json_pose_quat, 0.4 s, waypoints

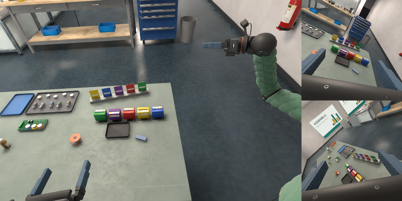R 641 -338 422, 96 22 -17, 14 -91 -39, 110. L 710 368 340, 62 -76 -17, -73 -65 22, 110. Camera 383 381 791, 47 -55 -69, -79 -61 -5
{"right": {"position": [0.641, -0.338, 0.422], "rotation": [0.199, -0.760, 0.067, -0.614], "gripper": 0.110}, "left": {"position": [0.710, 0.368, 0.340], "rotation": [0.341, 0.723, -0.247, 0.548], "gripper": 0.110}}

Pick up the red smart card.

{"right": {"position": [0.648, -0.338, 0.424], "rotation": [0.204, -0.754, 0.075, -0.619]}}
